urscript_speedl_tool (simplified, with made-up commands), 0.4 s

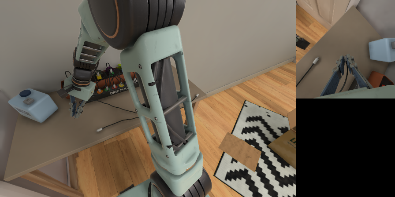R -331 478 377, -42 90 -12, -90 -40 17, 11. Base. Camera 1348, 0 71 70, 100 0 0

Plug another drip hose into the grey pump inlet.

speedl(in_tool([-0.073, -0.005, -0.019, 0.16, -0.36, -0.63]), a=5)
rq_move(255)
set_base([0.000, 0.000, 0.000])
